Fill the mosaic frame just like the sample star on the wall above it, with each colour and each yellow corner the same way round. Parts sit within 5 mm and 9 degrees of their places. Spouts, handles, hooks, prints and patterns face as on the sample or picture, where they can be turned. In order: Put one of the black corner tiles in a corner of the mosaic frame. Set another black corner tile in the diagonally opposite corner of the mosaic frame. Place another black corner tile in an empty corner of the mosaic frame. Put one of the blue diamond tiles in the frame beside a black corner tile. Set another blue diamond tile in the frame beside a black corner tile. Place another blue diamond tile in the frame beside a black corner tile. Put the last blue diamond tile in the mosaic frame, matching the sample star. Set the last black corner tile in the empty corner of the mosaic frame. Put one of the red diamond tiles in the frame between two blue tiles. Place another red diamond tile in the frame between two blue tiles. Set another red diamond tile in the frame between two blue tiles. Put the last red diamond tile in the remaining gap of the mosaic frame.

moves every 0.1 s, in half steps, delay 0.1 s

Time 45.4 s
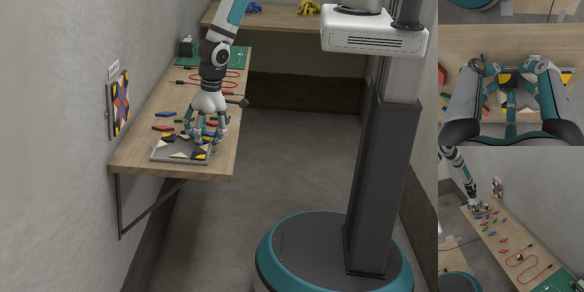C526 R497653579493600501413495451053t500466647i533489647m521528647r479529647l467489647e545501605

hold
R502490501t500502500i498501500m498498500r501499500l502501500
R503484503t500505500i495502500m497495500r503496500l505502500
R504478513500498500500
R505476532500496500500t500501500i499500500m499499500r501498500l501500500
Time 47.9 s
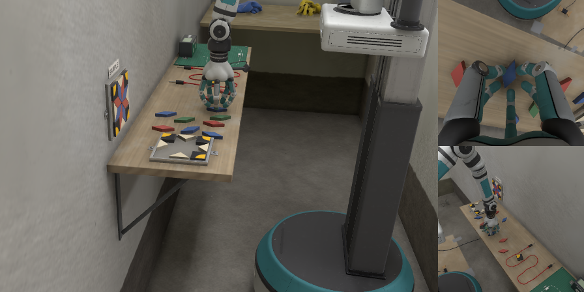C526 R505653647500600500436500423041t500471647i528491647m517523647r483523647l473491646e539494646

R502514499
R502510501500498500500
R502506501
R502502501
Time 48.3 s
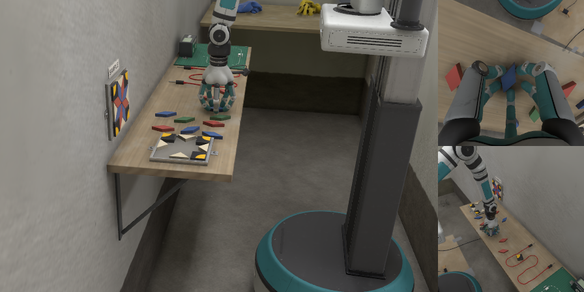C526 R505656647500600500436500423041t500471647i528491647m517523647r483523647l473491646e537496646

R502500501
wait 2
Rt500504500i497501500m497497500r502497500l503501500
Rt500505500i495502500m497495500r503496500l504502500
Rt500505500m497495500r503496500l504502500
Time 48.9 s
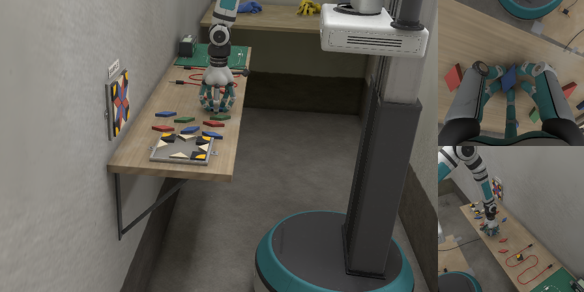C526 R505657647500600500436500423038t500473647i526491647m516522647r483522647l474491647e537497646

Rt500501500i495502500m497495500r502498500l505502500
Ri500499500m496495500r500500499l500499500
Rm496495499l500500499
Rm496495499
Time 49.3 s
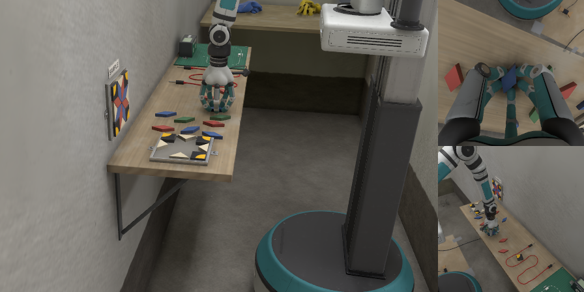C526 R505656647500600500436500423032t500474647i525493647m512516647r485522647l475492647e537497646

Rm496495499
Rt500503499i497501499m499499499r500499500l502501499
Rt500506498i492502497m497495497r503495498l507502498
Rl508502497
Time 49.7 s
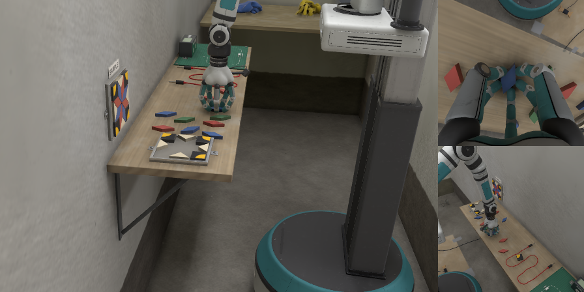C526 R505657647500600500436500423029t500475647i524493647m510514647r485521646l475492647e537497646

Rt500505498m497495497
Ri495500498
Ri496499498l506503497
Rr501497499
R502492501
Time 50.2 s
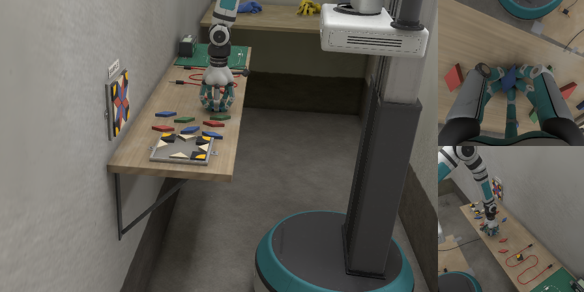C526 R505657647500600500436500423027t500476647i522494646m510513646r487520646l476492646e537497646

R502482501
R501472496498504501500
R498464484498508501500
R492466463496514501500i495498499m496496497r500496499
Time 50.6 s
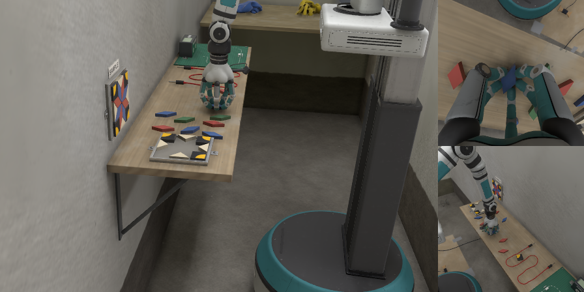C526 R505653647500600500435500424027t500476647i523494646m510513646r487520646l476492646e539494646

R484470436494524500500
R478478415493534498500
R476486399491542498500
R476494390489544499500
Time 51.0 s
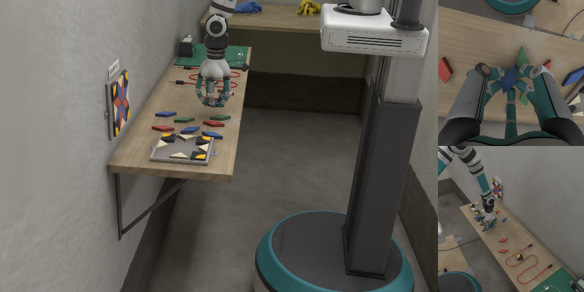C526 R502647634500600496423498436027t500475647i522494646m510513646r486520646l475492646e541491639

R473496389489544497500
R471498388488544495500
R473498387488546495500
R473498389490546494500
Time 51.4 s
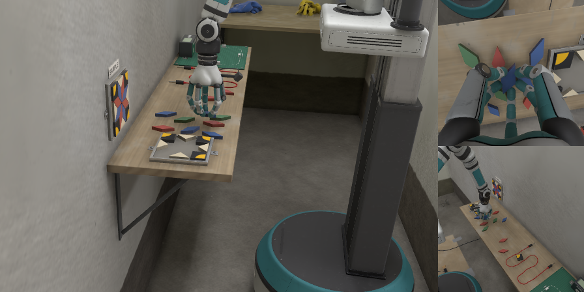C526 R496647609500599490406496465027t500475647i522494646m510514646r486520646l475492646e541494627

R473498389490544494500
R473500389488544493500
R473500389488544493500
R475502395490542492500
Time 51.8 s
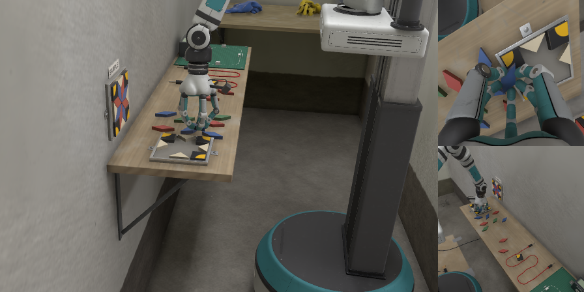C526 R489647585500598483400500498027t500475647i522494646m510514646r486520646l475492646e541499616

R478506404492536492500i496497499m498496498r499496499
R482508428492528494500
R489508453495520497500
R496506476496510499500
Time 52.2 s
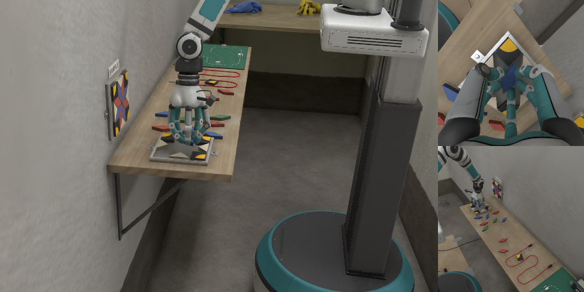C526 R484648564500597477403506525027t500475647i522493646m510513646r486520646l475492646e540507607

R500504492
hold
R501498504500500500500
R503498503
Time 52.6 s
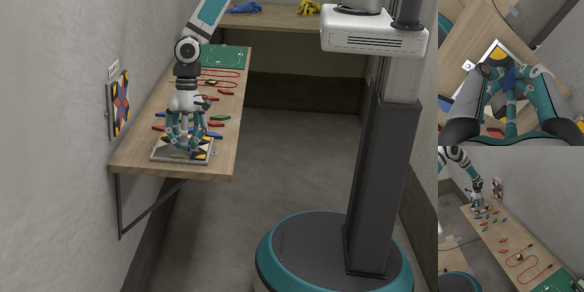C526 R483650560500597475405507529027t500475647i523493646m510513646r486520646l475492646e540509606

hold
R502498501
R502500501
R502502501500502500500
R502504499
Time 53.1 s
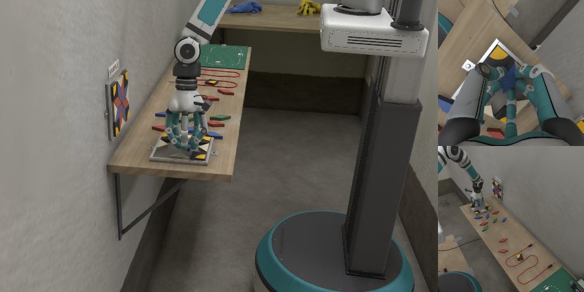C526 R483650561500597475405507529027t500475647i523493646m510513646r486520646l475492646e540509606

R502506499
R502508501
R502506501
R501502502
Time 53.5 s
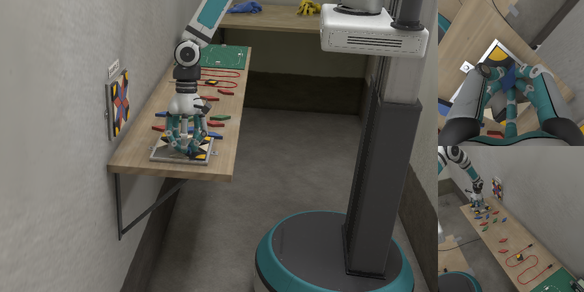C526 R483652560500597476405508530027t500475647i523493646m510513646r486520646l475492646e539511605

hold
Rt500506497m497497498
hold
R502498501
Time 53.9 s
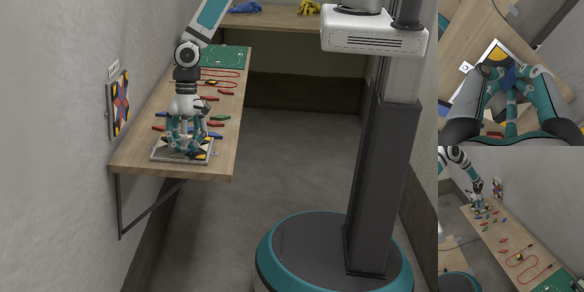C526 R483653560500597475405508530027t500476647i523493646m510513646r486520646l475492646e539511605

Rt500498500i501500500m501501500r499501500l499500500
hold
Ri501499500m501501500l499500500
Rt500498500i501498500m501501500r499501500l499500500
Ri501499500r499501500
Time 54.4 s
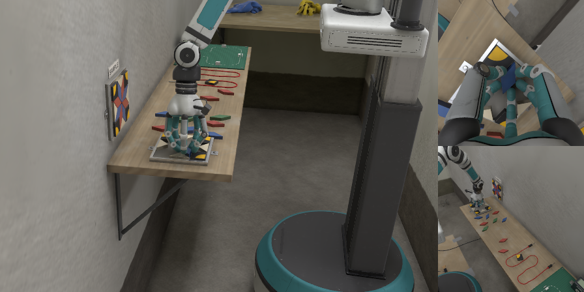C526 R483653560500597475405508530030t500474647i523493647m511514646r485521646l474492647e539511605

Rt500498500i501499500m501501500
Rt500498500i501500500m501501500r499501500l499500500
Ri501500500m501501500
Rt500498500i501500500m501501500r499501500l499499500
Ri501499500m501501500l499499500
Rt500498500i501499500m501501500r499501500
Ri501499500m500502500l499500500
Rt500498500i501500500m500502500r499501500l498500500
R502494501t500499500i505499500m506509500r498503501l497500500
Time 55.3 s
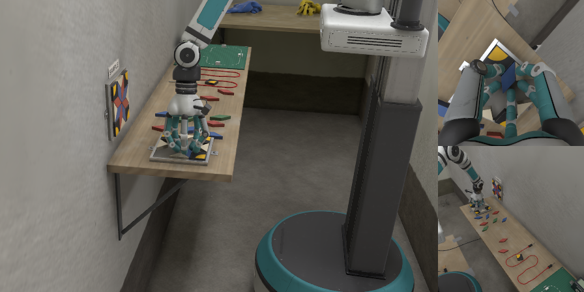C526 R483653560500597475405508530038t500468647i526491647m513517646r483523646l472491647e539511605

R502488501m507509500r497503501l497499500
R507482509500498500500
R512478520502496501500i502499500
R523478539507490502500
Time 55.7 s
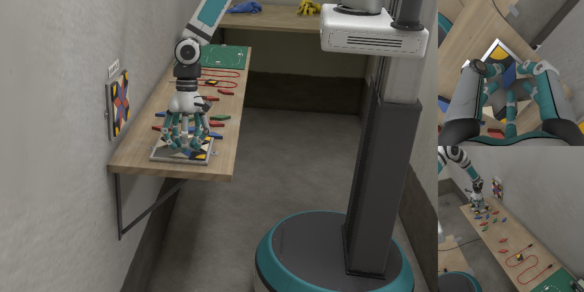C526 R484650561500597476405507529048t500468647i530490647m519526646r481526647l469490647e539510606

R535480565513484503500
R547488589518480503500
R555494603520476505500
R557502602520474505500
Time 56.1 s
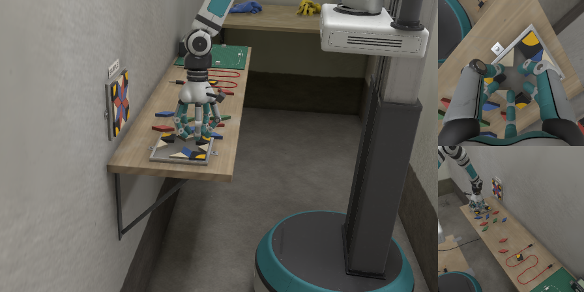C526 R492647577500599486402503518049t500468647i531490647m519527646r481526647l469490647e542501610

R551510596519476503500
R542516576516482500500
R528518548512488499500
R516514527506492500500
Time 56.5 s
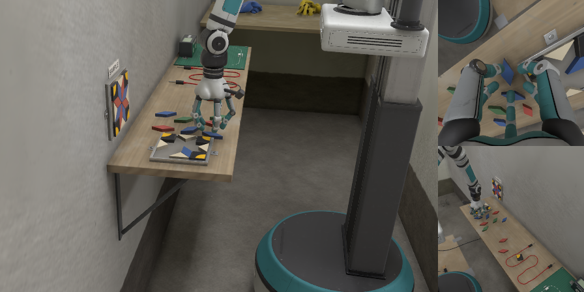C526 R502650595500600498400500502049t500468647i531490647m519527646r481526647l469490647e544496614

R507510511
R503504503
hold
hold
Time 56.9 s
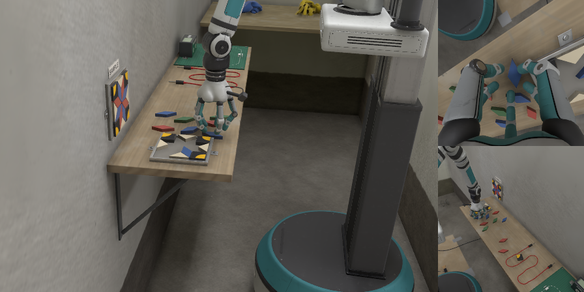C526 R503652597500600500400500499049t500468647i531490647m519527646r481526647l469490647e543497614

R502506501
R502512499500502500500
R500516500
R500514500
R502510501
